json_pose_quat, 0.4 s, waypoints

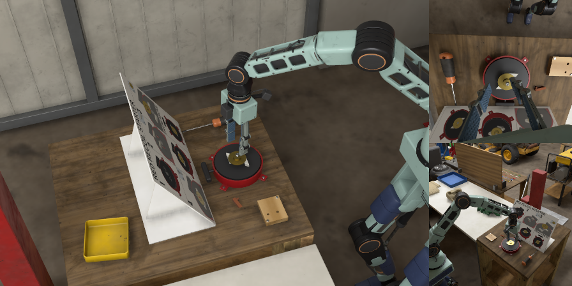R 562 -232 95, 5 1 -100, -31 95 0, 52. Base. Camera 886 922 1434, -14 -65 -75, -97 26 -4
{"arm": {"position": [0.562, -0.232, 0.095], "rotation": [0.025, -0.157, 0.987, 0.001], "gripper": 0.052}, "base": [0.000, 0.000, 0.000]}

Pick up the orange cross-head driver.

{"arm": {"position": [0.517, -0.372, 0.079], "rotation": [0.222, -0.008, 0.975, 0.003], "gripper": 0.055}}
